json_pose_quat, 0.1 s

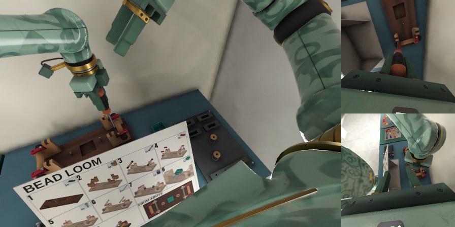R 414 -100 468, 0 71 -70, 100 0 0, 44. L 500 -21 262, -1 0 -100, 88 -47 -1, 29. Base. Head -31 50. Camera 106 -39 607, 55 -32 -77, -51 -86 0
{"right": {"position": [0.414, -0.100, 0.468], "rotation": [0.274, -0.653, -0.652, -0.273], "gripper": 0.044}, "left": {"position": [0.500, -0.021, 0.262], "rotation": [0.001, -0.859, -0.513, 0.005], "gripper": 0.029}, "base": [0.000, 0.000, 0.000], "head": [-0.535, 0.881]}

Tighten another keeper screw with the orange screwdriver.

{"right": {"position": [0.415, -0.099, 0.468]}, "left": {"position": [0.498, -0.024, 0.251], "rotation": [0.003, -0.800, -0.600, 0.002], "gripper": 0.019}, "head": [-0.537, 0.879]}
